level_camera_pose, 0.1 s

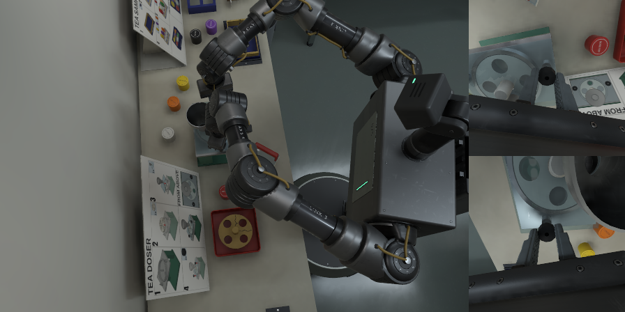R -80 1137 603, 0 100 0, -96 0 -27, 26. L -60 1136 436, 0 100 0, -29 0 -96, 26. Camera 2114, -1 95 33, 100 2 0
R480784401500600500404500473026 L485784359500600500471500404026

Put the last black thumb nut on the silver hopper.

R480784400500600500404500473014 L485784359500600500471500404014
